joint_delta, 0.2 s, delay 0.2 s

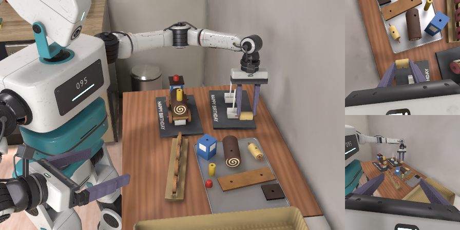R joints 28 50 15 112 -61 92 -35, 400 -222 319, 21 91 -35, 98 -21 4, 128. L joints 77 62 -68 72 -89 90 -53, 533 436 95, 11 -20 -97, -88 -47 0, 47. Torso joints 373. Base. Camera 846 -671 929, -40 69 -60, 87 49 -2

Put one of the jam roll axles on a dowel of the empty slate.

L590451453517391656559499 B500500500
